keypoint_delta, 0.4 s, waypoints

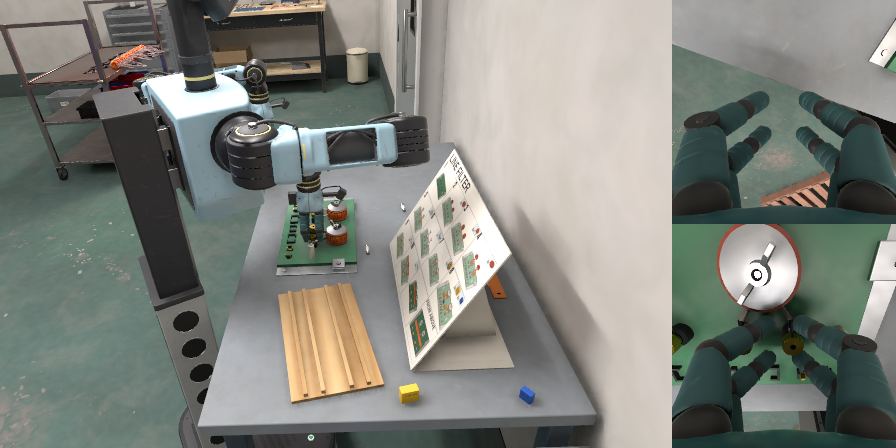R -97 666 1036, 0 100 0, -1 0 -100, 14, tips 19 -15 131, 19 15 131, -19 15 131, -19 -16 131. L -259 565 1431, -1 100 0, 33 0 -94, 25, tips 19 20 131, 19 -20 131, -19 -20 131, -19 20 131. Base. Camera 713, -3 53 85, 100 6 0

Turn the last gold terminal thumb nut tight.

R489500501501500504501500495t500500500i500500500m500500500r500500500 L499500500i500500500m500500499r500500500 B500500500
